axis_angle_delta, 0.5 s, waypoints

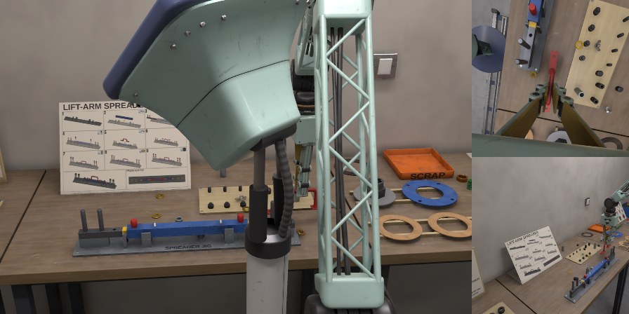R 616 -365 104, 0 0 -100, 93 -37 0, 10. Base. Camera -490 549 869, 77 -48 -42, -53 -85 0

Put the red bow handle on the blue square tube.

position: 3.7 17.5 5.3; rotation: -0.06 0.06 -1.00 2.6; gripper: 0.0
base: 0.0 0.0 0.0
